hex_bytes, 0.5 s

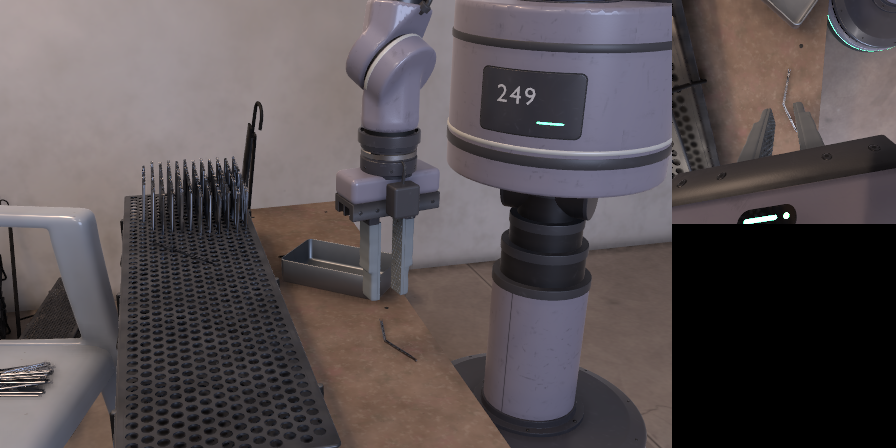R 60 391 834, 0 100 1, 91 -1 42, 26. Camera 465, 0 35 94, 100 0 0

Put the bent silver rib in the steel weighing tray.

7BE7FC8BC8107F1940C2A
